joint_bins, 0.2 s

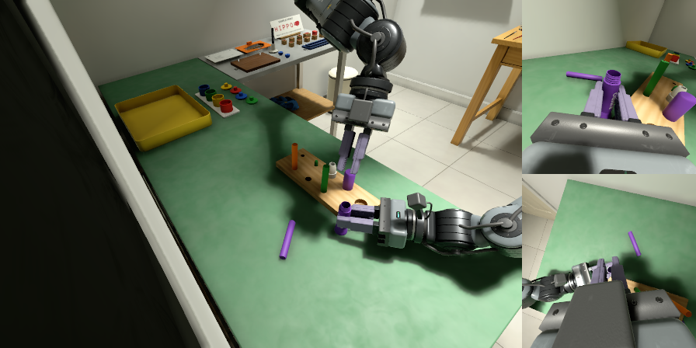R joints 28 34 -62 111 -38 -59 82, 446 -46 207, 50 25 -83, 44 -90 0, 13. L joints 5 0 -17 44 -42 25 155, 434 -43 54, 57 -81 -14, -82 -58 0, 25. Torso joints 583. Base. Camera 771 183 535, -38 -64 -67, -82 57 -8

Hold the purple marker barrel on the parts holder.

128 128 128 128 128 128 128 35 122 129 130 135 127 126 127 0 128 135 127 128
